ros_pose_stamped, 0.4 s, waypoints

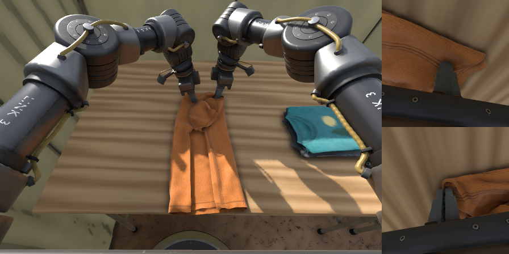R 674 -108 802, 0 10 -99, -100 1 0, 3. L 650 -10 799, 0 -26 -97, 100 -1 0, 0. Base. Head 0 52. Camera 125 0 1291, 62 0 -79, 0 -100 0
right_pose: {position: {x: 0.6739, y: -0.1077, z: 0.8020}, orientation: {x: -0.704, y: 0.708, z: 0.037, w: 0.036}}
right_gripper: {position: 0.0026}
left_pose: {position: {x: 0.6500, y: -0.0096, z: 0.7988}, orientation: {x: 0.704, y: 0.698, z: -0.092, w: 0.091}}
left_gripper: {position: 0.0000}
base: {forward: 0.0000, left: 0.0000, turn_left: 0.000}
head: {pan: 0.002, tilt: 0.908}

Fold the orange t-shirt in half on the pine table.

right_pose: {position: {x: 0.6741, y: -0.1079, z: 0.8015}, orientation: {x: -0.704, y: 0.708, z: 0.037, w: 0.036}}
right_gripper: {position: 0.0000}
left_pose: {position: {x: 0.6502, y: 0.0002, z: 0.7983}, orientation: {x: 0.705, y: 0.699, z: -0.089, w: 0.088}}
left_gripper: {position: 0.0002}
base: {forward: 0.0003, left: 0.0000, turn_left: 0.000}
head: {pan: 0.001, tilt: 0.906}
